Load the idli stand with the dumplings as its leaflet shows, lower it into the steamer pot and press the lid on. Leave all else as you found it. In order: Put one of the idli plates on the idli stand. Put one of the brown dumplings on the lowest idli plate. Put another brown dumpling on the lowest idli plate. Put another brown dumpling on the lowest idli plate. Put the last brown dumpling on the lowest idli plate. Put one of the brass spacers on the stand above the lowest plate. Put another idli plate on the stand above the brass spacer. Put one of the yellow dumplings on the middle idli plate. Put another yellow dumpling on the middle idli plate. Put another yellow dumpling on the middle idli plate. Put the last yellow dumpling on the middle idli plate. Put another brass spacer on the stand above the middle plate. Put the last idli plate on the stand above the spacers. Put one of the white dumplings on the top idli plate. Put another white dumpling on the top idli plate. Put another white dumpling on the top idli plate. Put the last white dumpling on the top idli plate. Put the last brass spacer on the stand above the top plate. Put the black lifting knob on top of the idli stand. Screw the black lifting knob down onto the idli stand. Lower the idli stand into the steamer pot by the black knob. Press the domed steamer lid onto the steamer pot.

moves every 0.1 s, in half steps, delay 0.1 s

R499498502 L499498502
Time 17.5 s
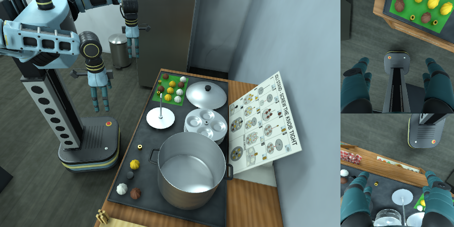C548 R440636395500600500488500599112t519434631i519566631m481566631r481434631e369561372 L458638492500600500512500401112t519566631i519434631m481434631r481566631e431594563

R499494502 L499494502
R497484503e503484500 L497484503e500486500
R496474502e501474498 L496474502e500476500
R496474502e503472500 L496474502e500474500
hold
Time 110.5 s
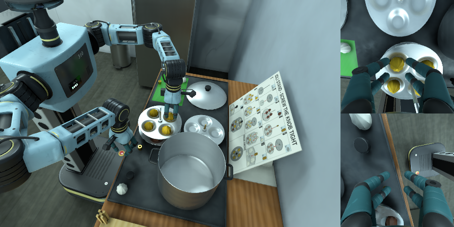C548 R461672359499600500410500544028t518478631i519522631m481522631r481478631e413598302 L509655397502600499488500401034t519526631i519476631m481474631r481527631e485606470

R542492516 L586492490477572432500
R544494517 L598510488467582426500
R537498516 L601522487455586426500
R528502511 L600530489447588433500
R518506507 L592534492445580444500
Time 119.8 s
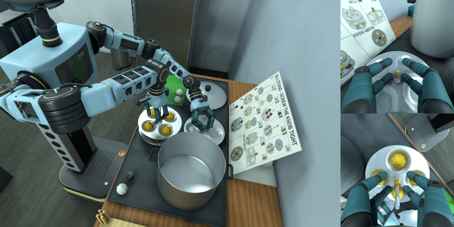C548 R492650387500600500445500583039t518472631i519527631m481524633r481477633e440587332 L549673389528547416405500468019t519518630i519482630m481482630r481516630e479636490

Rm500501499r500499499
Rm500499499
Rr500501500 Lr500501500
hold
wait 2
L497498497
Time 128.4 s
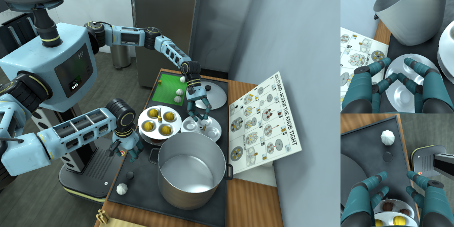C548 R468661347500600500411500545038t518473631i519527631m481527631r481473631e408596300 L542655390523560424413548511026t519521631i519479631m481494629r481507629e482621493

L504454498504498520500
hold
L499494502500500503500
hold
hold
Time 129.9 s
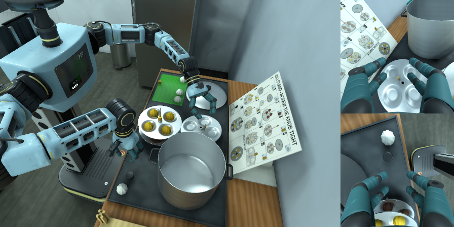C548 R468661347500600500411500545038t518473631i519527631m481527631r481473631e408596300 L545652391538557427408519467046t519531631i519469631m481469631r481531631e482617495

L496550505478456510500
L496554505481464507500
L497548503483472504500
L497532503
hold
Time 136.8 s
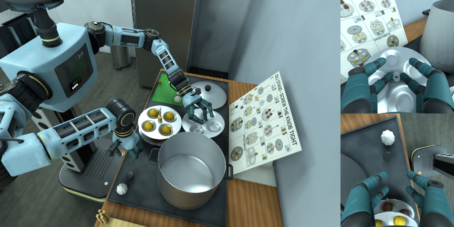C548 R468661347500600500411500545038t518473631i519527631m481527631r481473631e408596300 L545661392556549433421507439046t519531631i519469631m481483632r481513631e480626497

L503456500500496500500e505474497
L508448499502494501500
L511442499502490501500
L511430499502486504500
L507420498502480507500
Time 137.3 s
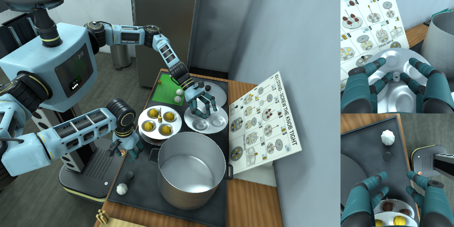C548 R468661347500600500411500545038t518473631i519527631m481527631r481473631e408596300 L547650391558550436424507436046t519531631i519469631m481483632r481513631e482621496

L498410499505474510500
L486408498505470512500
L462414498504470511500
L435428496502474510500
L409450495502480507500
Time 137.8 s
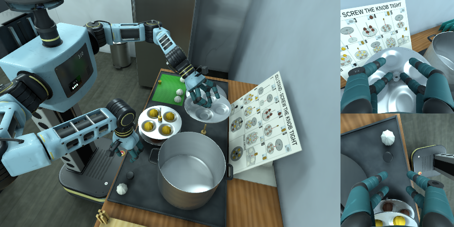C548 R468661347500600500411500545038t518473631i519527631m481527631r481473631e408596300 L543631391566557450438502421046t519531631i519469631m481483632r481513631e484611491

L389472493502488504500
L379486495
L375494494502496501500
L375496494502496501500e502484486
L375496494500496503500e503482479
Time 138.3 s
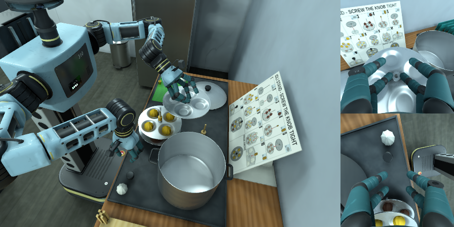C548 R468661347500600500411500545038t518473631i519527631m481527631r481473631e408596300 L518627390568558455443502418046t519531631i519469631m481483632r481513631e484608490

L382498495
L395502496500498503500
L425514498502498501500
L453524499
L476522500
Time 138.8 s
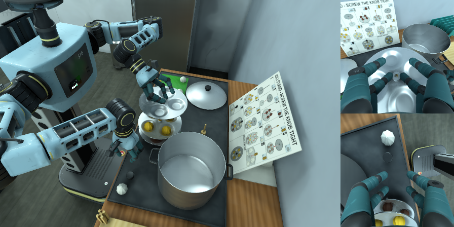C548 R468661347500600500411500545038t518473631i519527631m481527631r481473631e408596301 L499629388568559456445502416046t519531631i519469631m481483632r481513631e484606485

L490512502
hold
hold
hold
L496502502
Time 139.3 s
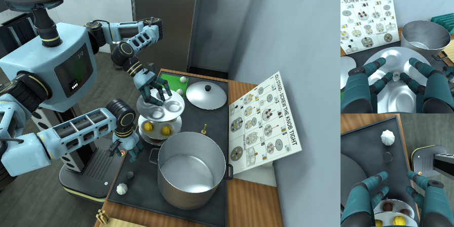C548 R468661347500600500411500545038t518473631i519527631m481527631r481473631e408596300 L498631388568559457445502416046t519531631i519469631m481483632r481513631e484606484

L496506502
L496512502
L497514503
L499510502
L499504502
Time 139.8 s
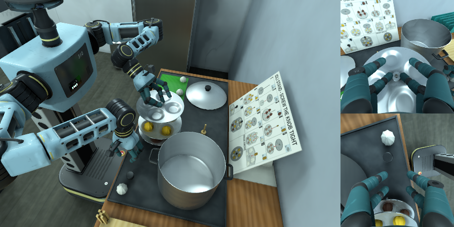C548 R468661347500600500411500545038t518473631i519527631m481527631r481473631e408596300 L497633388568559456445502417046t519531631i519469631m481483632r481513631e485607484

hold
hold
L497518503
L497538503499500502500
L499556504
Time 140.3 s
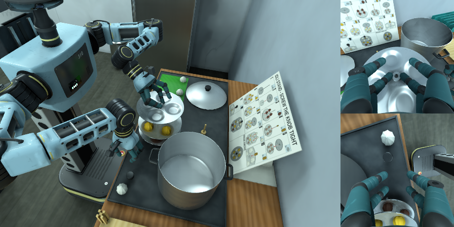C548 R468661347500600500411500545038t518473631i519527631m481527631r481473631e408596300 L497635388568559457445502417046t519531631i519469631m481483632r481513631e485608484

L500562503497500503500
L499552502
L497538503
L497520503
hold
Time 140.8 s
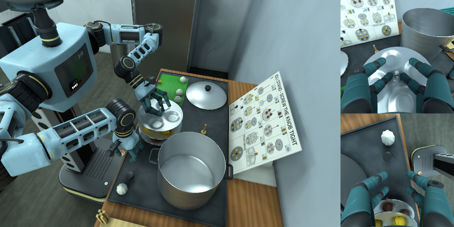C548 R468661347500600500411500545038t518473631i519527631m481527631r481473631e408596300 L497646388567560456445500416046t519531631i519469631m481483632r481513631e485614485

hold
hold
hold
hold
hold
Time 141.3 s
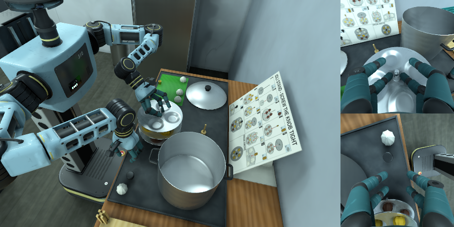C548 R468661347500600500411500545038t518473631i519527631m481527631r481473631e408596300 L497647388567560456445500417046t519531631i519469631m481483632r481513631e485614485

L499498504
hold
hold
R497500495 L499496504m500513495r500487495
R495502488 Lm500505499r500495499
R493502481 L500492503t500501500i500499500m500499500r500501500
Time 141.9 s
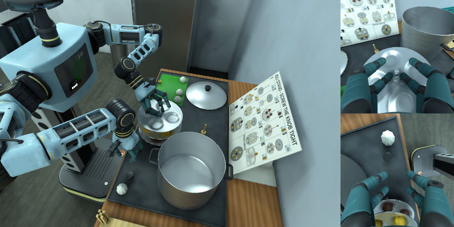C548 R468661347500600500411500545038t518473631i519527631m481527631r481473631e408596300 L497647388567560456445500417046t519531631i519469631m481483632r481514631e485614485

R493502478 L496486505t500499500i500501500
R493502478 L480474514t500496500i500504500
R493504475 L467464529502500501500t500495500
R491506474 L474466560511498515500m500493500r500507500
R491508468 L497474588524496534500m500490499r500512500
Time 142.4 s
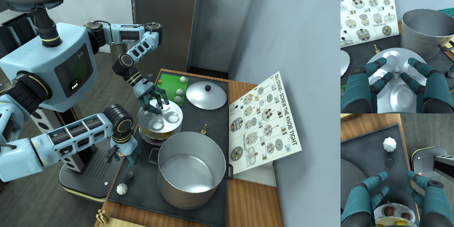C548 R467662342500600500411500545038t518473631i519527631m481527631r481473631e404598299 L495643390567560456445500416041t519529631i519471631m481482632r481515631e484613487

R489512464500498500500 L529496613535494552500
R490514460 L551516627540492564500
R490514457 L563532632538490565500
R488514455 L566542632535488563500
R487516460 L564550630529486555500
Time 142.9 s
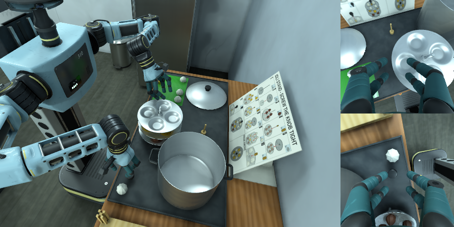C548 R465665333500600500410500545038t518473631i519527631m481527631r481473631e398601297 L500643414543587475449500414038t519527631i519472631m481473631r481526631e480610502

R489516464 L564558630525484548500
R492516472 L563566629521480540500
R494516479 L561572628516478533500
R493516483 L559578624512476526500
R495516485 L556580618508476521500
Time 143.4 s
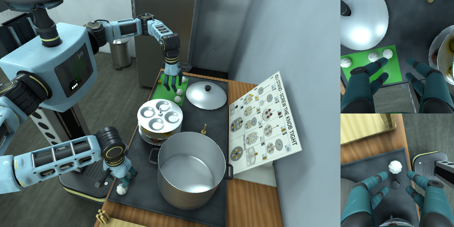C548 R463669326500600500410500545038t518473631i519527631m481527631r481473631e393604295 L514656441511599494460499408038t519527631i519472631m481473631r481527631e475613513

R495516485 L543578596508480515500
R495516488 L530568569506486508500e491514511
R495512490 L517546539e496508505
Le499502502
hold
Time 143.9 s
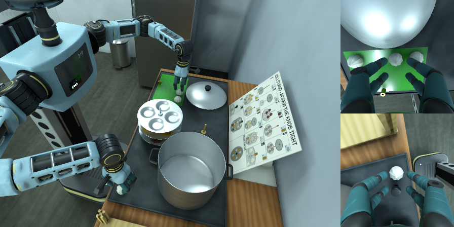C548 R462672323500600500410500544038t518473631i519527631m481527631r481473631e392605295 L523672460500600500472500404038t519527631i519472631m481473631r481527631e471617517

L499500502500500500500
hold
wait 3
L497498500
L497498497
hold
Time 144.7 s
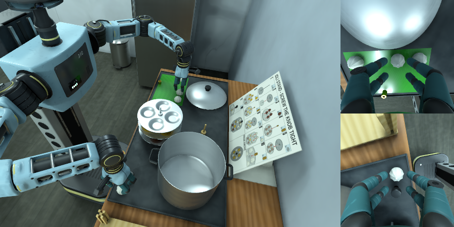C548 R462673322500600500410500545038t518473631i519527631m481527631r481473631e392605295 L523673461500600500472500404038t519527631i519472631m481473631r481527631e471617517

hold
hold
hold
R500518500
R501534498
R500544500 L499500502
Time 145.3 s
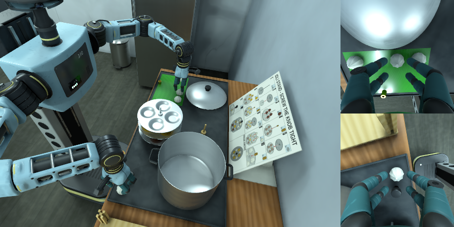C548 R462673322500600500410500545038t518473631i519527631m481527631r481473631e392605295 L523673460500600500472500404038t519527631i519472631m481473631r481527631e471617517

R500542500
R499532502
R499520502
R499510502
hold
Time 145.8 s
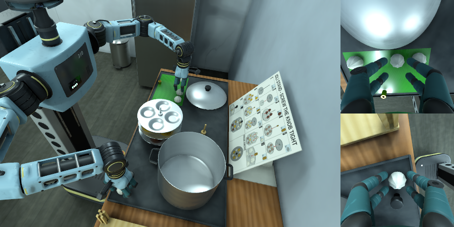C548 R463681322500600500410500545038t518473631i519527631m481527631r481473631e394607295 L523673460500600500472500404038t519527631i519472631m481473631r481527631e471617517

hold
hold
Rt501506500i500493500m500494500r500506500
Rt501512500i500488500m500488500r500512500
Rt500504500i500496500m500496500r500504500
Rt500504499i500492498m500493498r500508498
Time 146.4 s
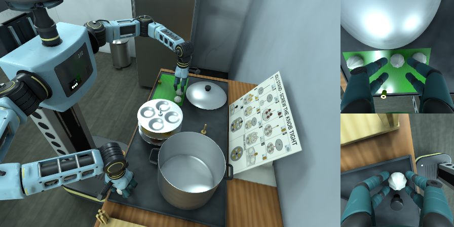C548 R463682322500600500410500545028t519479631i519522631m481523631r481477631e394607295 L523673460500600500472500404038t519527631i519472631m481473631r481527631e471617517

Rt500504498i500493497m500494498r500507497
Ri500493498r500507498
R497494500r500505499
R499472504t500503500
R501444514
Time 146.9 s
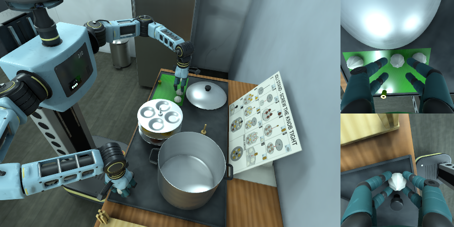C548 R463682322500600500410500545020t519482630i519518631m481519630r481482630e394607295 L523673460500600500472500404038t519527631i519472631m481473631r481527631e471617517

R507414541e516472506
R513394570t500503499m500495499r500505499e535456512
R521392598i500494498r500506498e557446520
R529398613t500504498m500494498r500507497
R539408622i500493498m500493498
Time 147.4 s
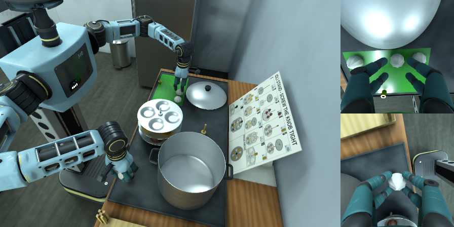C548 R465665332501600500411501545019t519482631i519518631m481518630r481482631e398601296 L523673460500600500472500404038t519527631i519472631m481473631r481527631e471618517

R551416624r500507498
R564426625r500506498
R575436624
R589452620e611462595
R596468613501498498500e605474602
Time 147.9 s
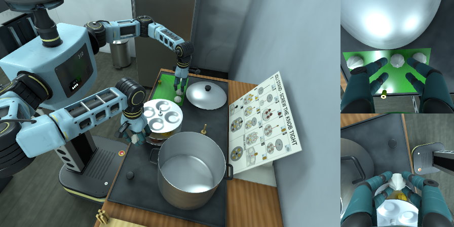C548 R479646360499600499410500545017t519483630i519517630m481517630r481483630e423588313 L523673460500600500472500404038t519527631i519472631m481473631r481527631e471618517

R583500591e584492586
R558526564
R532538533
R512536513
R503522503
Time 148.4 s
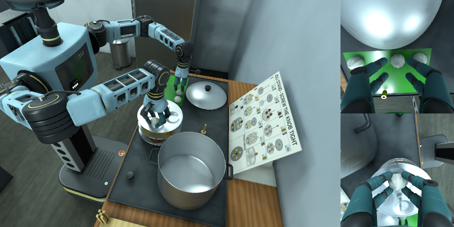C548 R492647376499600499410499544017t519483630i519516630m481517630r481484630e435587325 L523673461500600500472500404038t519527631i519472631m481473631r481527631e471618517

Rt500502500i500496499m500496499r500504499
Ri500498499m500497499r500503499
R497500500
hold
hold
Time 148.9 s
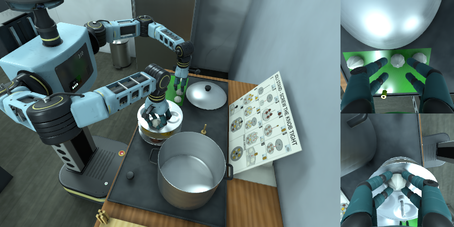C548 R493650376500600500410500544017t519483630i519517630m481517630r481483630e436589325 L523673461500600500472500404038t519527631i519472631m481473631r481527631e471618517

Rt500501500i500498500m500499500r500502500 L497516497
R497496497t500499500i500499500m500499500r500501500 L498532496
R498494499t500498500i500502500m500502500r500498500 L497542497
R498486499t500496500i500504500m500504500r500496500 L498542499
R497462500t500491500i500509500m500509500r500491500 L497532500
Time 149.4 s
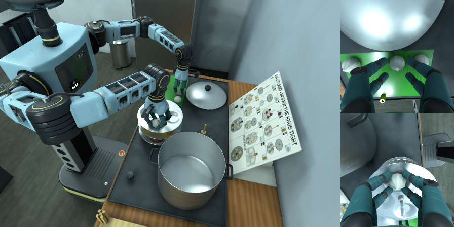C548 R493650376500600500410500544020t519482630i519518631m481518630r481482630e436588325 L523678460500600500472500404038t519527631i519472631m481473631r481527631e471620517

R496442499i500509500m500509500r500491500 L498520499
R496448499i500506500r500494500
hold
hold
hold
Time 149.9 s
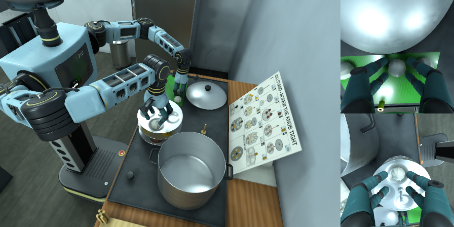C548 R493641376500600500410500544037t519473631i519526631m481527631r481474631e435585325 L523682460500600500472500404038t519527631i519472631m481473631r481527631e471621517

hold
hold
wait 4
Rt500501500i500497500m500497500r500503500 Lt500488500i500512500m500512500r500488500
Rt500505500i500492499m500492499r500508499
Rt500501500i500498500m500498500r500502500 Lt500495500i500506500m500506500r500495500
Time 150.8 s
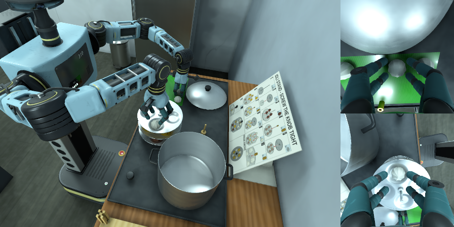C548 R493641376500600500410500544036t519474631i519525631m481526631r481475631e435585326 L523682460500600500472500404028t519521631i519477631m481477631r481522632e471621517

Ri500502501m500501501r500498501 Lt500498499i500506498m500505498r500494498
Ri500504501r500496501 Lt500496498i500508497m500508497r500492497
hold
R497498497m500501500 Lt500495499i500508498m500508498r500491497
hold
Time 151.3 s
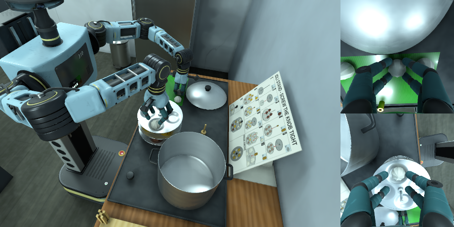C548 R493641376500600500410500544035t519474631i519525631m481525631r481475631e435585326 L523682460500600500472500404019t519517630i519482631m481482630r481518631e471621517

R488496492500492500500 L497484497m500506498
R472492481500474500500 L497460492
R448494460500448500500 L498430472
R422500434500418500500 L502408440
R410518411500398500500 L504398408e545468430
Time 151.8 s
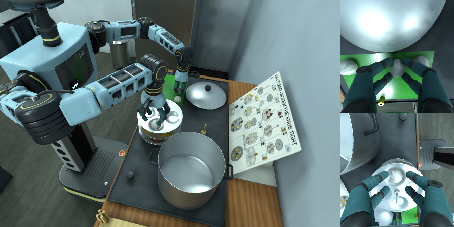C548 R488641372500600500403500526035t519474631i519526631m481526631r481474631e429586318 L523674458500600500472500404017t519516631i519483631m481483630r481517631e473618514

R412540397502386501500 L506402383e552466407
R425564392500386503500 L503412372e550464397
R442582391499390502500 L497420367
R457596394499398502500 L488428365
R470606397499408502500e435554462 L478436361
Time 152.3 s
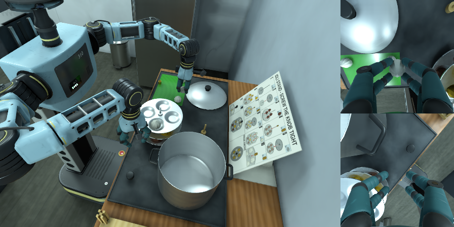C548 R473650352501600500411501454035t519474631i519526631m481526631r481474631e413595303 L524657435500600500472500404016t519516631i519484631m481483630r481516631e482612498

R478604412499424502500e449542474 L468444360
R487592436497446500500 L459452358
R492566461498466499500 L451462359
R496536483 L442474362
L445494380
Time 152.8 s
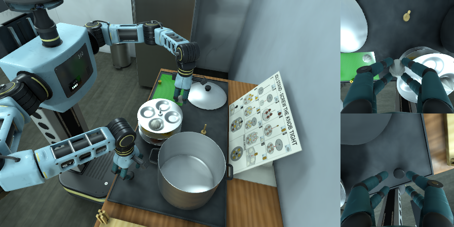C548 R469671335500600500446500416035t519474631i519526631m481526631r481474631e403605297 L518645404499600501472500404016t519516631i519484631m481483630r481516630e485606471

L457520412
L474536448
L487540478
L494528495
hold
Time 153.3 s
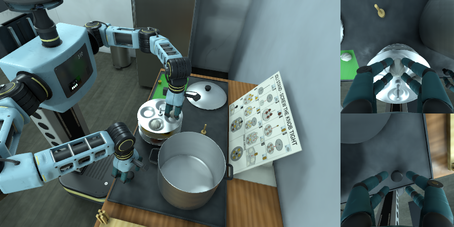C548 R469673334500600500448500414035t519474631i519526631m481526631r481474631e403605297 L510648386500600501472500404016t519516631i519484631m481483630r481516630e482606456

L497506503
hold
hold
hold
hold
hold
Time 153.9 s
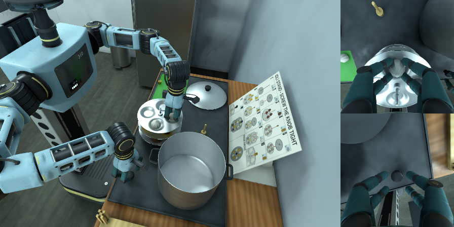C548 R469672334500600500448500414035t519474631i519526631m481526631r481474631e402605297 L510650386500600500472500404016t519516631i519484631m481483630r481516630e482607456

L499498504
R499498504
Lt500496498m500505499r500494498
L499498504
hold
Li500506497
hold
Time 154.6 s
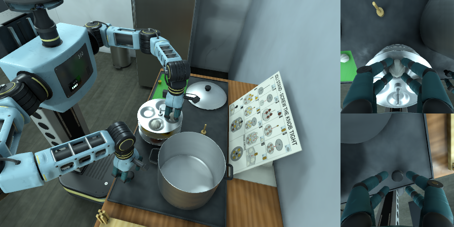C548 R469672334500600500448500414035t519474631i519526631m481526631r481474631e403605297 L510650386500600500472500404015t519515630i519484631m481483630r481516630e482607457

Lt500498499i500505498m500504499r500496499
Lt500499500i500502500m500501500r500499500
L497496503t500501500i500499501m500499500r500501500
L497492503t500503500i500497500m500497500r500503500
L497486503t500505500i500495500m500495500r500505500
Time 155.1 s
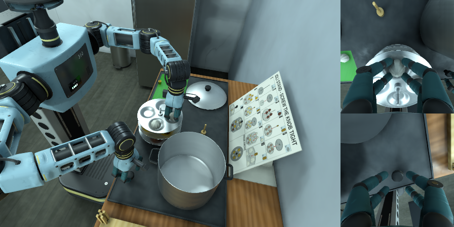C548 R469672334500600500448500414035t519474631i519526631m481526631r481474631e403605297 L510650386500600500472500404018t519516630i519483631m481482631r481517631e482607457

L499466502t500510501i500489500m500490500r500510500
L499446510500502500500i500492500m500492500
L506446548500518500500m500495500r500506500
L513462594500538500500
L520490632500554500500
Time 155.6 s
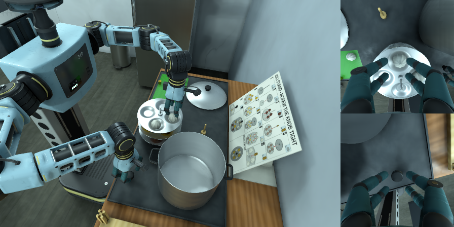C548 R469672334500600500448500414035t519474631i519526631m481526631r481474631e403605297 L511642390500600500467500406037t519526631i519473631m481473631r481527631e482604458

L523514650500560500500
L523538650502560501500
L520556645502560501500
L519572636502558501500
L519586631502554501500
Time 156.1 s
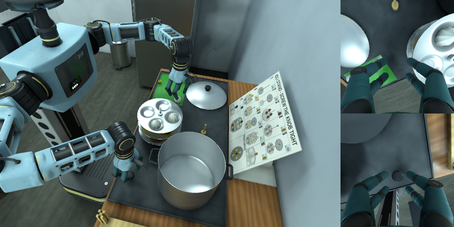C548 R469672334500600500448500414035t519474631i519526631m481526631r481474631e403605297 L516649423501600499427500432037t519527631i519473631m481473631r481527631e483609491

L517596624502550501500
L515602614502546501500
L510594589502536501500
L507578559502524501500
L502550531
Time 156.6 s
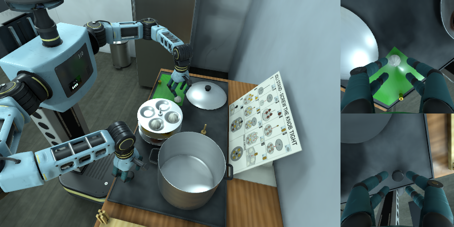C548 R469672334500600500448500414035t519474631i519526631m481526631r481474631e403605297 L519668443500600499410500456037t519527631i519473631m481473631r481527631e478617507

hold
L499506504501502498500
hold
hold
hold
hold
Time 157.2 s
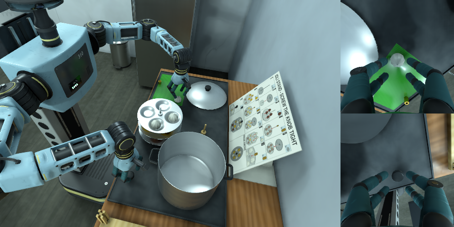C548 R469672334500600500448500414035t519474631i519526631m481526631r481474631e403605297 L520673446500600500409500460037t519527631i519473631m481473631r481527631e476619509

hold
L497500497
hold
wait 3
L500516500
L500534500
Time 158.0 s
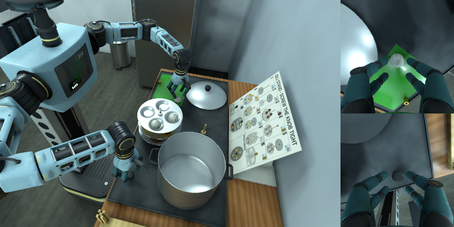C548 R469672334500600500448500414035t519474631i519526631m481526631r481474631e403605297 L519673446500600500409500460037t519527631i519473631m481473631r481527631e476619509

L500544500
L500542500
L497532500
L497520500
hold
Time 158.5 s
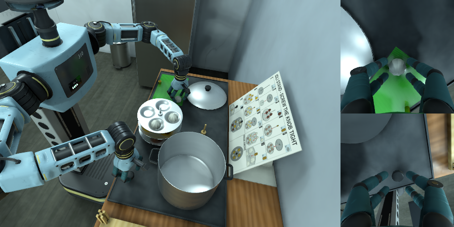C548 R469672334500600500448500414035t519474631i519526631m481526631r481474631e403605297 L520681445500600500409500460037t519527631i519473631m481473631r481527631e476621508

hold
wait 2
Lt500489500i500512500m500511500r500489500
hold
Lt500495500i500505500m500505500r500495500
Lt500497499i500505498m500505498r500494498
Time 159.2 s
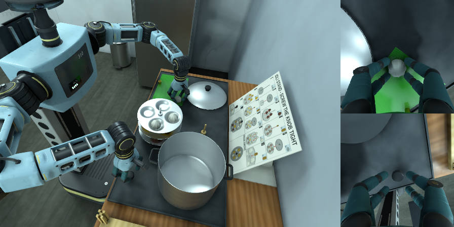C548 R469672334500600500448500414035t519474631i519526631m481526631r481474631e403605297 L520682445500600500409500460023t519519631i519480631m481480631r481521631e476622509

Lt500496498i500507497m500507497r500492497
hold
Lt499495498i500507498m500507498
Lt499496499
L498484499
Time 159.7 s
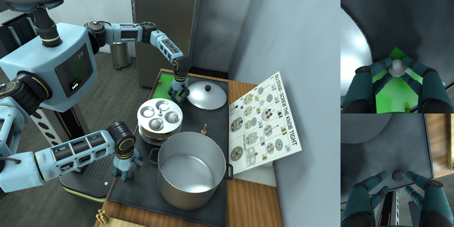C548 R469672334500600500448500414035t519474631i519526631m481526631r481474631e403605297 L520682445500600500409500460018t519517630i519483630m481482630r481517630e476622509

L495458496
L490424481
L477394459
L466382433
L456382414e529454440
